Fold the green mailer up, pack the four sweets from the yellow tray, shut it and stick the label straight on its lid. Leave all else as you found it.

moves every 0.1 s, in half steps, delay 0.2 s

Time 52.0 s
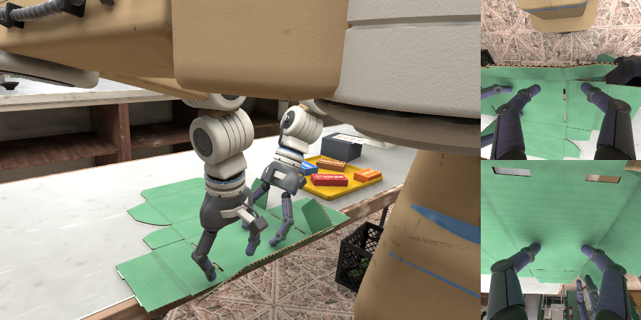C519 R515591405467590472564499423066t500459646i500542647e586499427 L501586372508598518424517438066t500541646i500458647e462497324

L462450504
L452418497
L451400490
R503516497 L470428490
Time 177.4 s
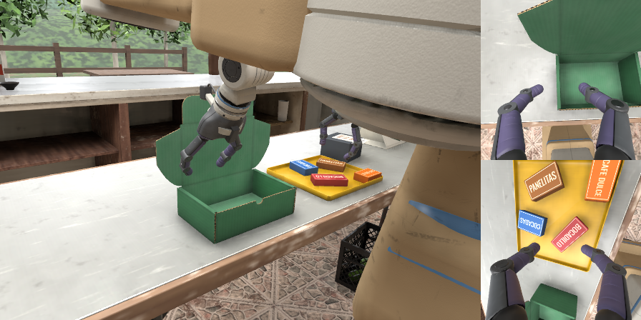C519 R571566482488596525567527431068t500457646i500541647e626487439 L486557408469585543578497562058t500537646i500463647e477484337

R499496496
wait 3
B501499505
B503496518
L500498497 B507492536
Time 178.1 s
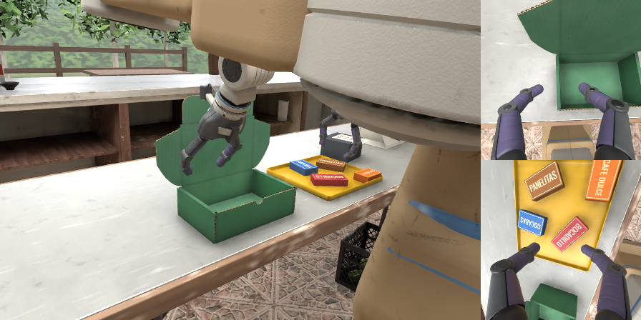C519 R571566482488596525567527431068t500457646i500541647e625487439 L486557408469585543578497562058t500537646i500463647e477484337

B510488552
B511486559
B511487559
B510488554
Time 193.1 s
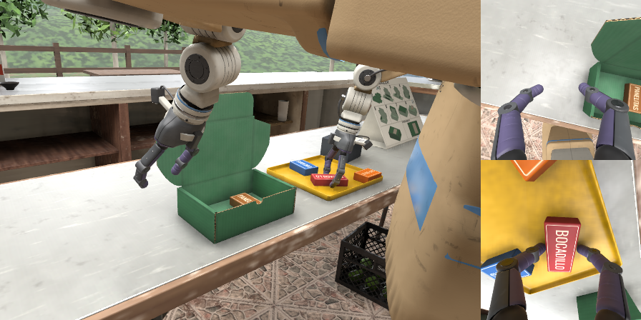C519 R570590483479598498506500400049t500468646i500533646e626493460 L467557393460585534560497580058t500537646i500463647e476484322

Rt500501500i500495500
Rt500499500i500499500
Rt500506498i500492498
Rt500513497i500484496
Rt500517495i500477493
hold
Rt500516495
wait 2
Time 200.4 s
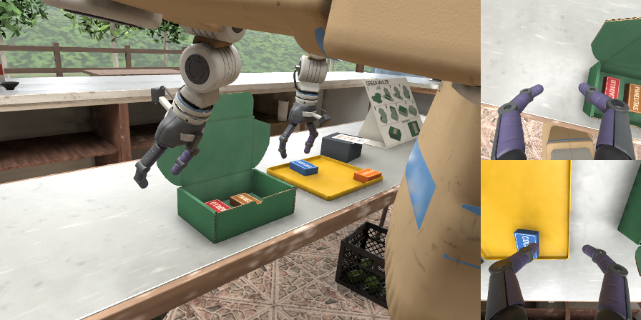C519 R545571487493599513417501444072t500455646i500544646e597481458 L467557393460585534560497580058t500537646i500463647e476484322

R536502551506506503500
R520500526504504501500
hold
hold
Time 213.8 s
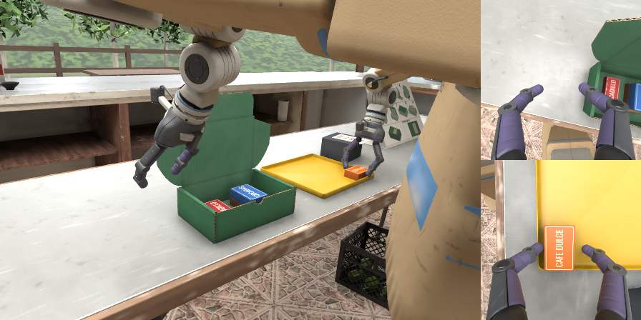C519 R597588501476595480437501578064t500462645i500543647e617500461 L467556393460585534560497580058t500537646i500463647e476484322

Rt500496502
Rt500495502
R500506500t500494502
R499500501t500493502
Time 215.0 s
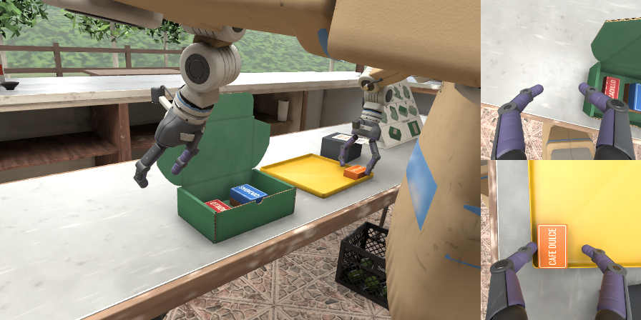C519 R595587505476595480437501578074t500452647i500543647e612501461 L467556393459585534560497580058t500537646i500463647e476484322

R490506507t500504499
R496510501t500504500
R497512497t500505500
Rt500506500
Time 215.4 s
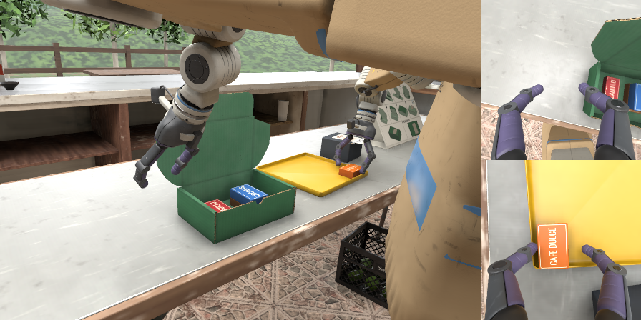C519 R592588507476595480437501578073t500453645i500543647e607506460 L467556393460585534560497580058t500537646i500463647e476484322

Rt500506501
R499510499t500507501
hold
R500506497t500508501
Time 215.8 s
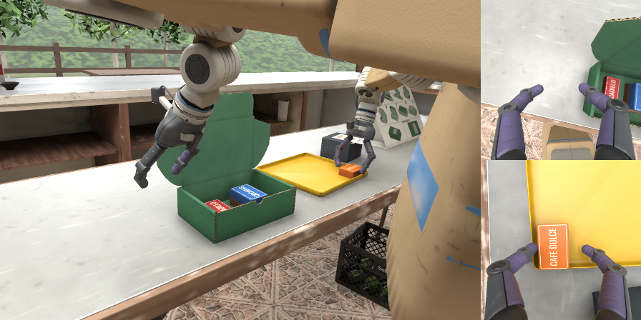C519 R592588507477595479437502578072t500454645i500543647e606507459 L467557393460585534560497580058t500537646i500463647e477485322

R501502496t500508501
R504500493
R507500487t500507501
R514500480
R520502472
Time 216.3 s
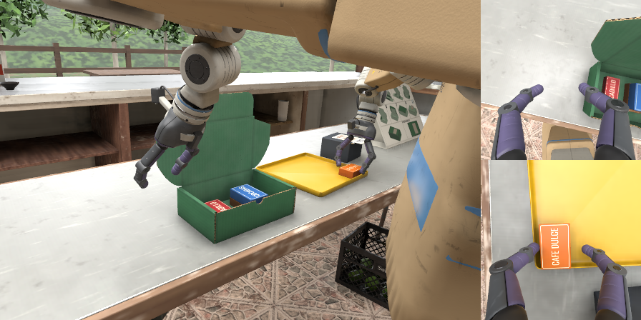C519 R593588507477595479437502578070t500456646i500543647e607506460 L467557393460585534560497580058t500537646i500463647e477485322

R524502465t500499501
R529502461t500493501
R526498466t500493500
R520492472t500495499
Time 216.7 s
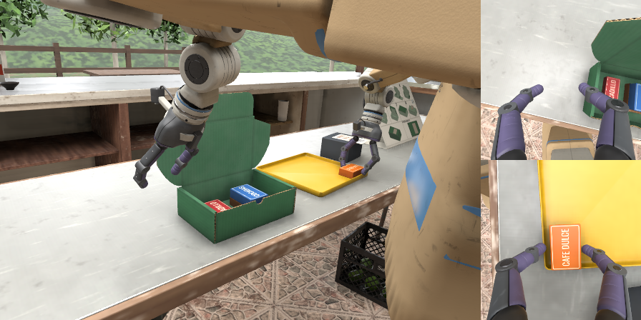C519 R596588502476595480437501578061t500465646i500543647e614502461 L467557393460585534560497580058t500537646i500463647e476484322

R510492479i500499500
hold
Rt500499500
hold
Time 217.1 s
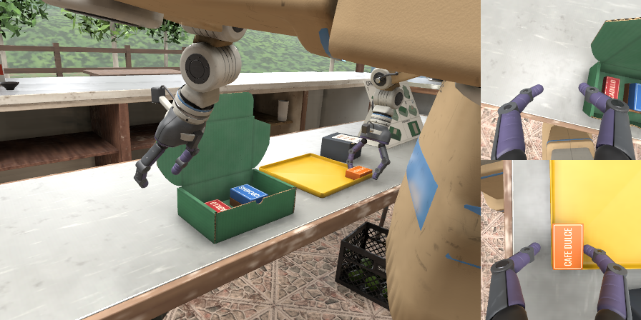C519 R600588498476595481437500578069t500458646i500544647e626499460 L467556393459585534560497580058t500537646i500463647e476484322

hold
hold
hold
R500496492
hold
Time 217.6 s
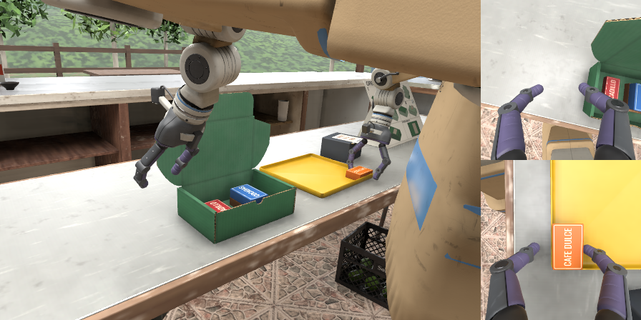C519 R600588497476595481437500578070t500457646i500543647e627499460 L467557393460585534560497580058t500537646i500463647e476484322

hold
R500496494
Ri500498500
R501496493499500499500t500505500i500499500
R503500489492500494500i500499500
R502494490489500491500t500505500i500501500
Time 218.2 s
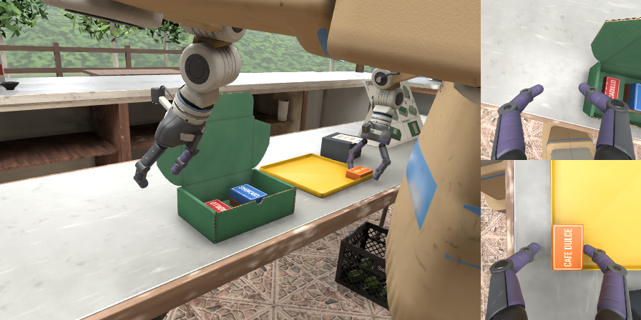C519 R600588497476595480437500578070t500457646i500543647e627499460 L467557393460585534560497580058t500537646i500463647e476484322

R501490493t500505500i500499500
R504492490t500505500i500499500
R510496485t500505500i500499500
R510496482t500505500i500499500
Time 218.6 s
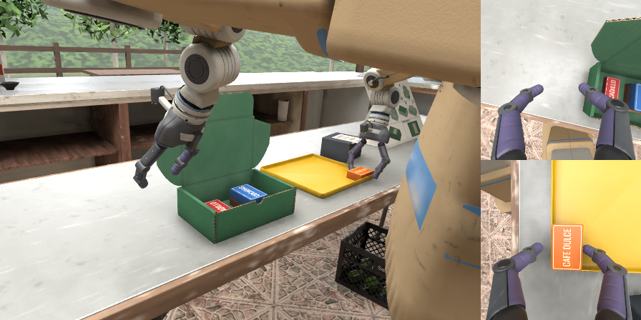C519 R601588496479595475437507578065t500462646i500544647e618500461 L467557393460585534560497580058t500537646i500463647e476485322

R510496482t500505500i500499500
R510496482t500505500i500499500
R507496485t500505500i500499500
Rt500505500i500499500
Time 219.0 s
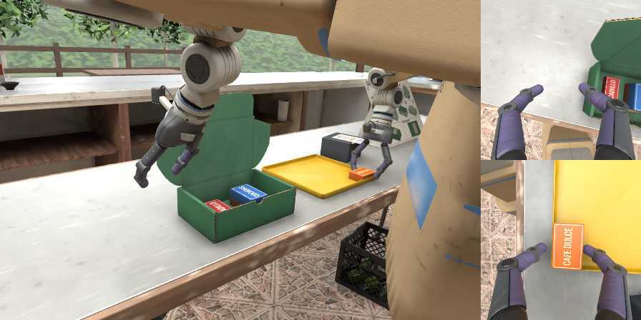C519 R602588494480595475437507578058t500469646i500544647e624499461 L468556393459585534560497580058t500537646i500463647e476484322

Rt500505500i500499500
Rt500505500i500499500
Rt500505500i500499500
Rt500505500i500499500
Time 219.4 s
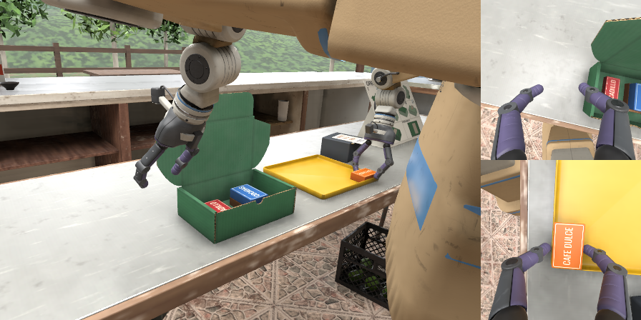C519 R603588493480595475437507578052t500476646i500544647e627499460 L467557393460585534560497580058t500537646i500463647e476484322

Rt500501500i500498500
Rt500505498i500490499
Rt500510496i500482498
R500492497t500513495i500478497
R499488499
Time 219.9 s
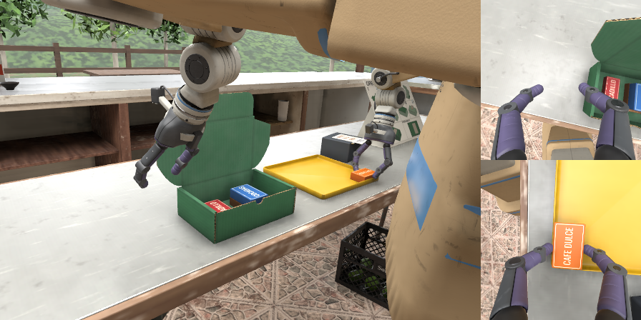C519 R603588493480595475437507578046t500480646i500543646e627499460 L467557393460585534560497580058t500537646i500463647e476484322

R493490504t500513495i500478497
R486494511e449506505
R481496515
R480496517501500499500
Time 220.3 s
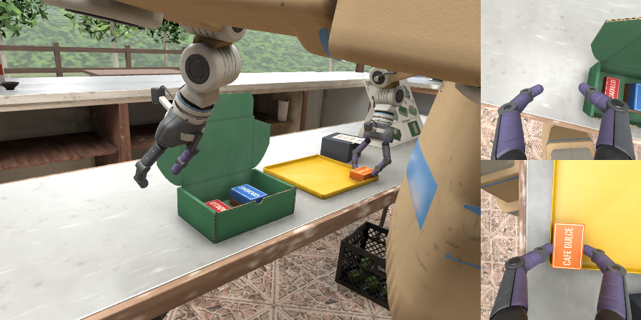C519 R602587494480595475437507578045t500480646i500542646e624499460 L467557393459585534560497580058t500537646i500463647e476484322

R487500510
R494502503
hold
hold
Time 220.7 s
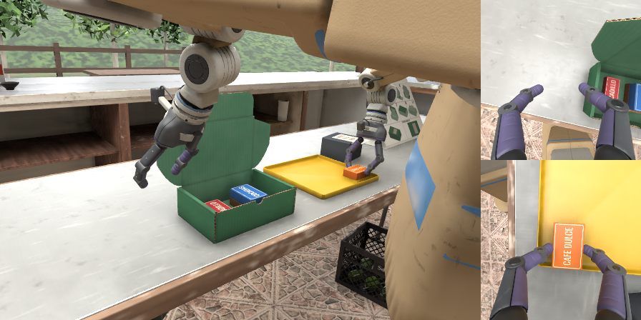C519 R599587498480595475437507578045t500480646i500542646e613501461 L467557393460585534560497580058t500537646i500463647e476485322

hold
R494496497t500510497i500484498
R489496500t500503499i500494500
R489496500t500499500i500501500
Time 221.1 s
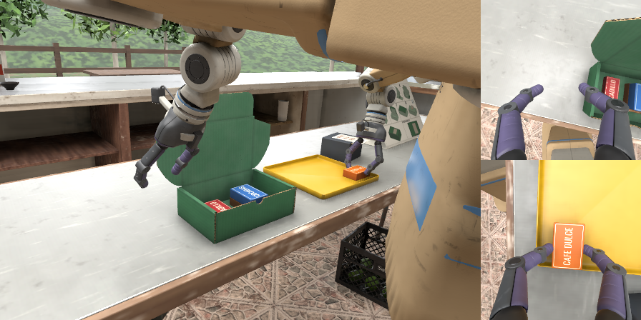C519 R599588499480595475437507578045t500480646i500542646e613502461 L467557393459585534560497580058t500537646i500463647e476484322

R492494500t500497500i500503500
R493494499t500495500i500505500
R497496497t500480500i500508500
R500500494503502503500t500482500i500504500
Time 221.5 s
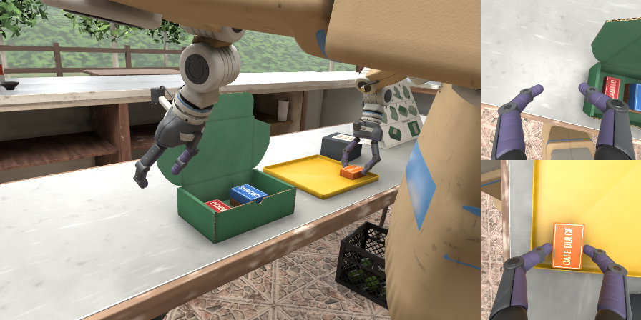C519 R596588500480595475437507578050t500478646i500544647e610503461 L467557393460585534560497580058t500537646i500463647e476485322

R501504493504502504500t500489500i500498500
R503508492506502506500i500493500
R501508493508502506500i500491500
R501500496507502504500
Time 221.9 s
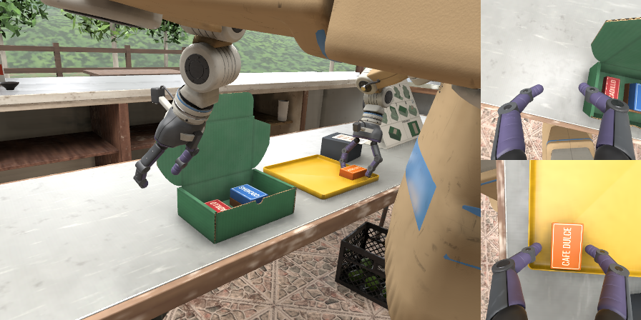C519 R596589500478595477438505578071t500460646i500547647e611503461 L467557393460585534560497580058t500537646i500463647e476485322

hold
hold
hold
R492498497t500505500i500495500
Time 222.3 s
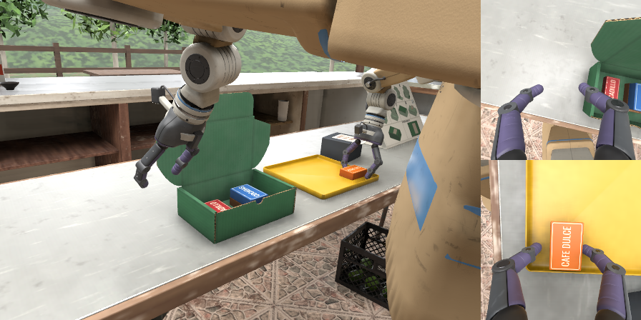C519 R596590500476595481439500579064t500460646i500540647e616503461 L467557393460585534560497580058t500537646i500463647e476485322

R484498501
R486496500t500505500i500495500
Rt500505500i500495500
Rt500505500i500495500
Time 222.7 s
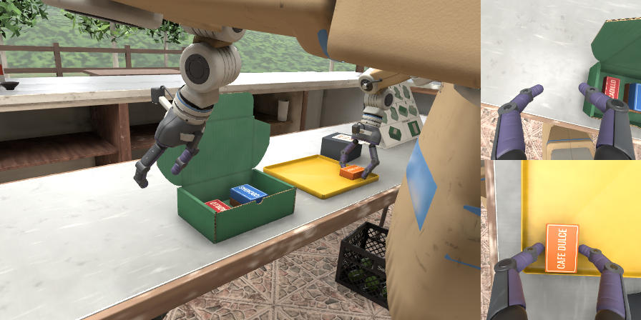C519 R595590501476595481439500579056t500464646i500537647e613503461 L467557393460585534560497580058t500537646i500463647e476485322

Rt500505500i500495500
Rt500501500i500499500
Rt500506498i500491498
Rt500512497i500482496
Rt500516495i500476493
hold
Rt500517496i500476493
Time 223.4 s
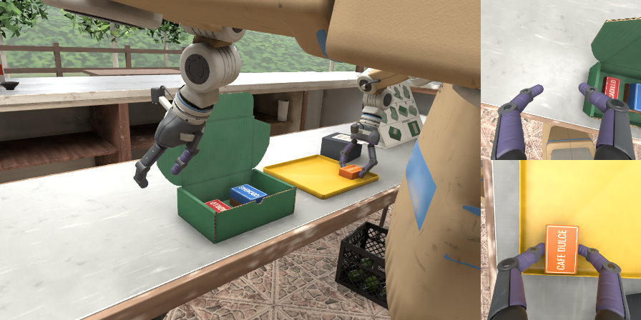C519 R594590502476595481439500579044t500470646i500531646e612504461 L467557393460585534560497580058t500537646i500463647e476485322

R501492493t500516496
R501474493
R499452493501498501500
R496438490501492501500e521452504
R490436484501484501500e518448504
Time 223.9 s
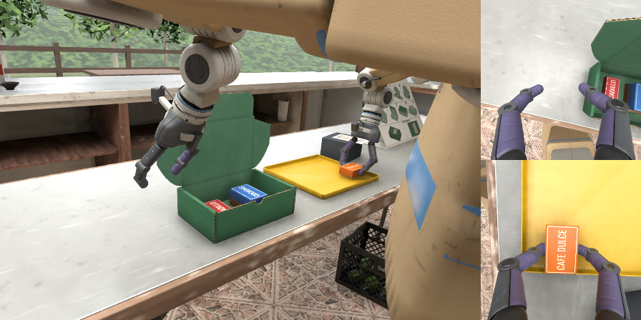C519 R594587502476595481438500579044t500470646i500531646e612502461 L467557393460585534560497580058t500537646i500463647e476485322

R480452474504464504500e501466501
R468474467508442506500
R456486464508432509500
R455488463508432509500
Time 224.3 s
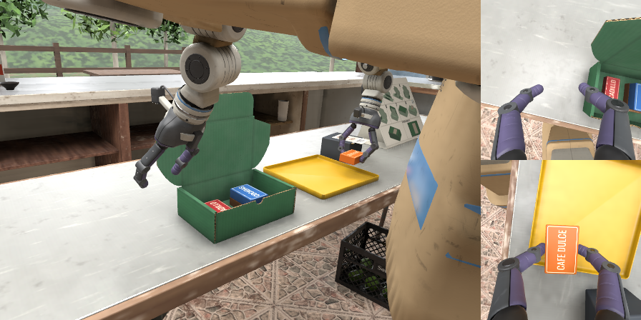C519 R591577499477595479424496565044t500470646i500531646e617493461 L467557393459585534560497580058t500537646i500463647e476484322

R452486463510432510500
R452484460508432511500
R452484460507432510500
R449484460507432510500
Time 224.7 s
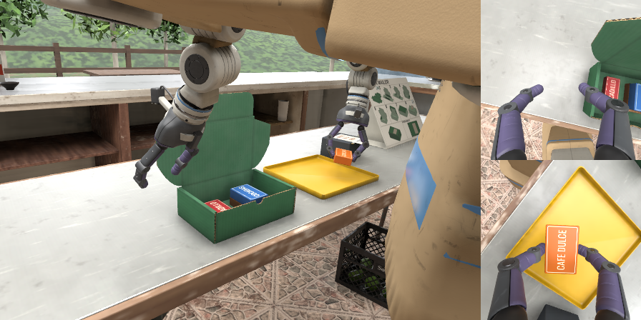C519 R580575493483595476403487520044t500470646i500531646e615489461 L467557393460585534560497580058t500537646i500463647e476484322

R449484457507432510500
R451484456507430510500
R451484456508432509500
R451484456507432510500
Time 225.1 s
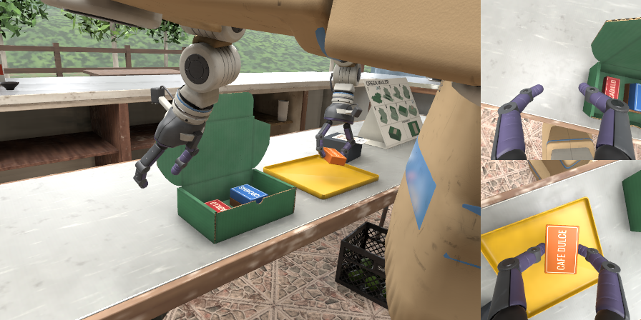C519 R571573486488596474405481476044t500470646i500531646e609486461 L467557393460585534560497580058t500537646i500463647e476484322

R452484454507432510500
R452484454507430510500
R455486454507432507500
R455488454507432507500
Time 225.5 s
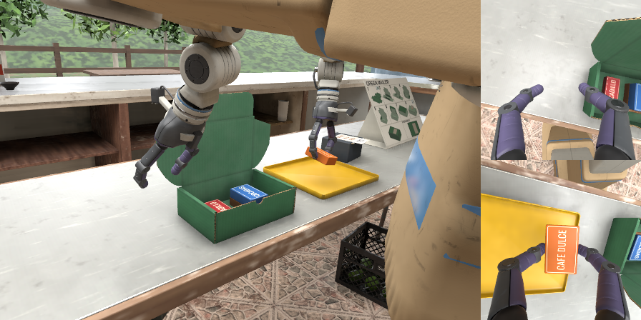C519 R559570476496597475435478427044t500470646i500531646e603482460 L467557393460585534560497580058t500537646i500463647e476484322

R455488452506430509500
R457488450506430509500
R458488452507432507500
R458490454507432507500e452494480
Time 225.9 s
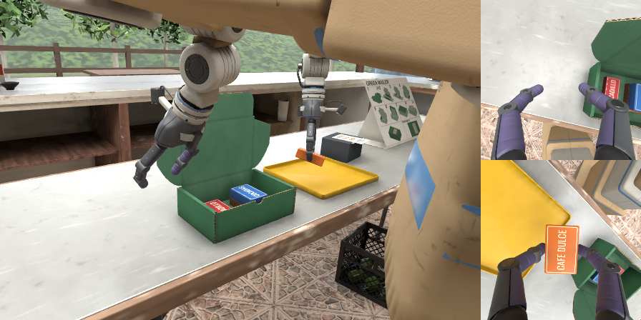C519 R551568469501598479474480406044t500470646i500531646e594478457 L467557393460585534560497580058t500537646i500463647e476484322

R459492453506432506500
R459494453507432504500
R458492452508432506500
R458494452508430506500e454496473
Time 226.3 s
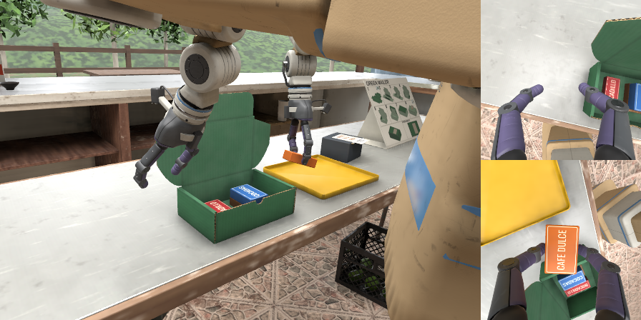C519 R541567459507599486530485406044t500470646i500531646e586475453 L467557393460585534560497580058t500537646i500463647e476484322

R458496452507430504500
R458498452507430504500
R455498452508432506500
R455500452508432506500
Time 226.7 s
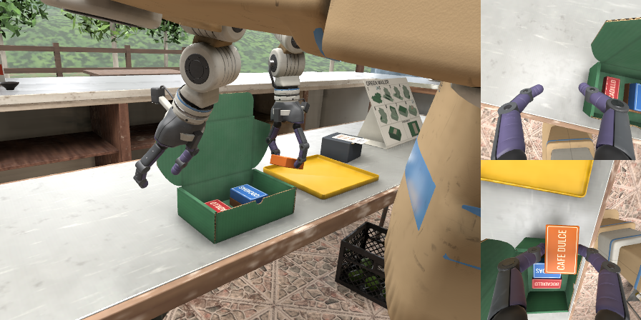C519 R533566451508600495568491428044t500470646i500531646e577473448 L467557393459585534560497580058t500537646i500463647e477484322

R452500451510430504500e455504463
R451500450511432506500e455510463
R448502453511432506500e458500457
R444502451513430507500e458496452
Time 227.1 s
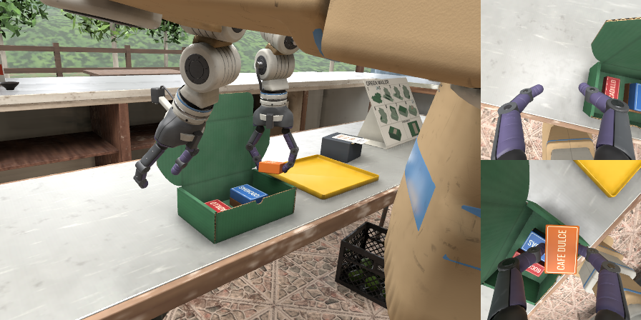C519 R522567441505600504595496470044t500470646i500531646e568472440 L467557393460585534560497580058t500537646i500463647e477484322

R441500454515432507500
R438500454517434509500e462506453
R433500457518436510500e462518456
R432504463521438510500
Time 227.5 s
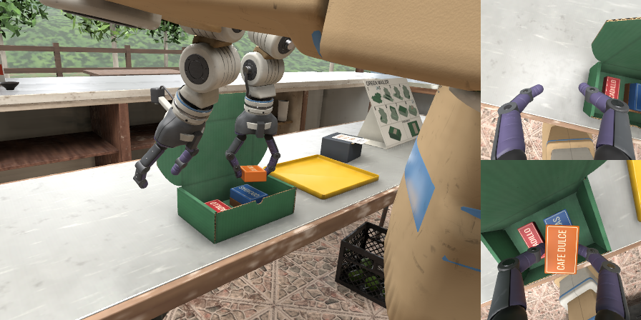C519 R510568432496599514598501520044t500470646i500531646e559471431 L467557393460585534560497580058t500537646i500463647e477484322

R449518474517456509500
R469536483510474507500
R487550493504488504500e486550497
R499556499e490558504
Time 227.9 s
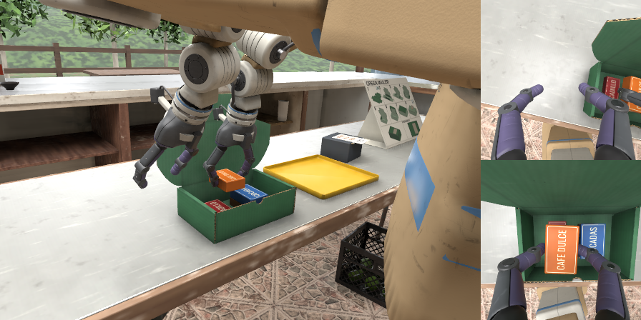C519 R495571424482596524580500560044t500470646i500531646e553474422 L467557393460585534560497580058t500537646i500463647e477484323

R504548501
R504532499
R504514499
hold
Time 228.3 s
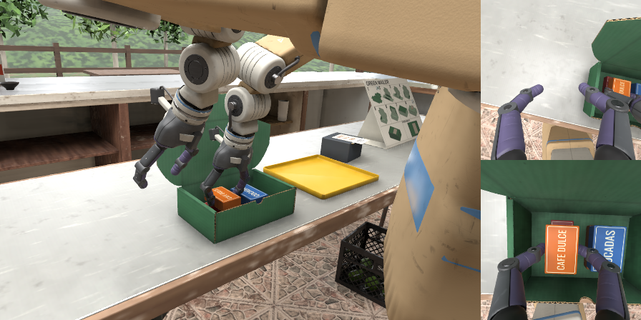C519 R494582424480595524578500563044t500470646i500531646e550483422 L467557393460585534560497580058t500537646i500463647e477484322

hold
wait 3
R503498503
hold
hold
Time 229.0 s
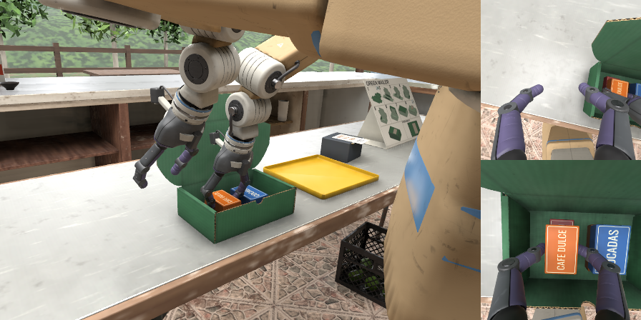C519 R494584424480595524578500563044t500470646i500531646e550485422 L467557393460585534560497580058t500537646i500463647e477484322

hold
Rt500509498i500486497
Rt500501500i500499500
Rt500498500i500502500
Rt500496500i500504500
Rt500496500i500504500
hold
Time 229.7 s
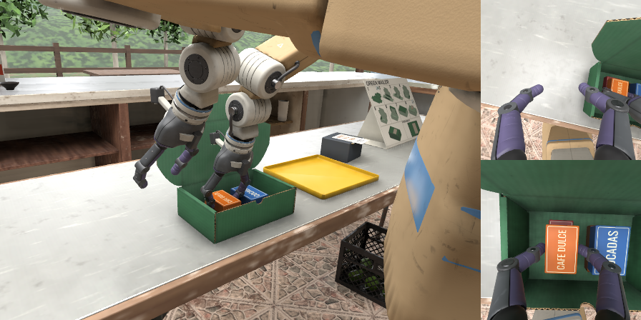C519 R494584425480595524578500563049t500468646i500533647e550485422 L467557393460585534560497580058t500537646i500463647e477484322

Ri500503500
hold
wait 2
R504456499
R506418494
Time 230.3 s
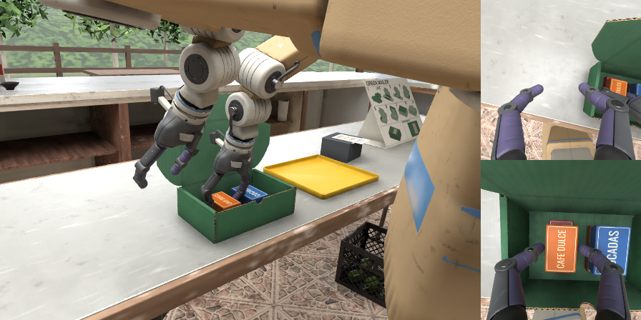C519 R494584425480595524578500563055t500465646i500536647e550485422 L467557393460585534560497580058t500537646i500463647e477484322

R524402473t500499500i500499500
R541414454i500499500
R533446462t500499500
R516480485500500497500
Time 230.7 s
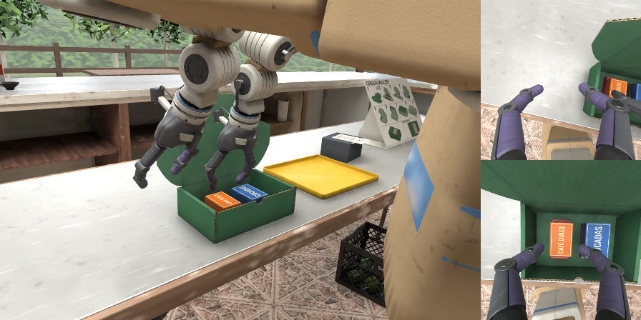C519 R497569421479595524578501563056t500464646i500537647e553476424 L467557393460585534560497580058t500537646i500463647e477484322

R503496497
hold
hold
R503486497e497500503 L503486497e500490500
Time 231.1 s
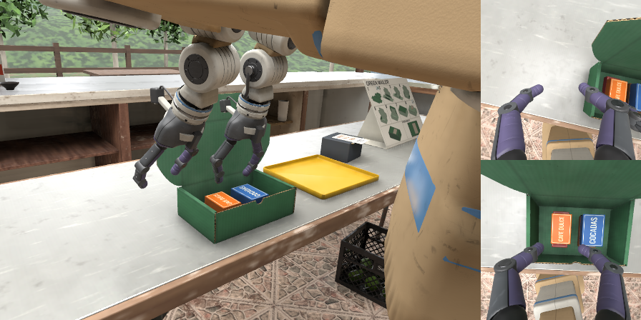C519 R500564418480595524578500563056t500464646i500536647e555470424 L467557393460585534560497580058t500537646i500463647e477484322

R503470497e499494507 L503468497e503472500
R501458499e501488510 L501456499e503462500
R501456499e501486510 L501454499e503464500
R503462497e499488507 L501460499e501466501
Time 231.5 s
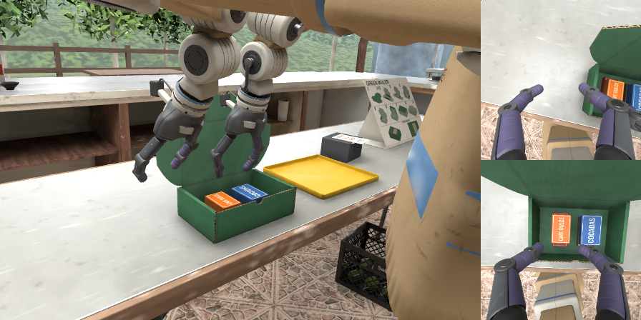C519 R500560418480595524578500563056t500464646i500536647e555469424 L467553393460585534560497580058t500537646i500463647e477481322

R501474499e496496507 L503476497e501476501
Re496508504
hold
R504500499
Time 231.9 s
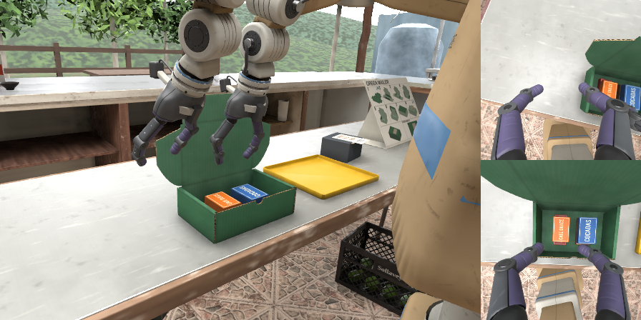C519 R500554418481595524578500563056t500464646i500536647e555466426 L467546393460585534560497580058t500537646i500463647e477474322

hold
hold
B499499495
L501498499 B495498481
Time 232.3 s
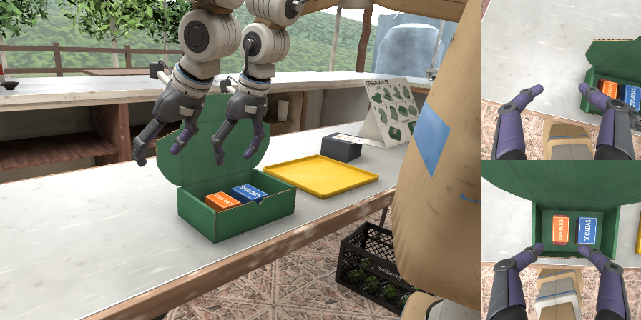C519 R500554418481595524578500563056t500464646i500536647e555467427 L467546393460585534560497580058t500537646i500463647e477474322

B491497463
B487496448
B485495440
B485495440
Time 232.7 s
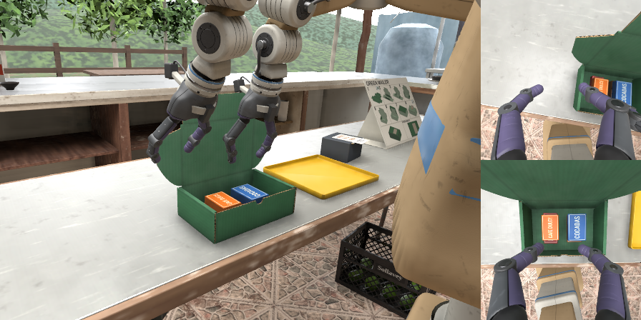C519 R507554421482595525581500558056t500464646i500536647e562467427 L472547398462585536564496577058t500537646i500463647e479474327

B487495446
B490496460
R497498497 B494498478
hold
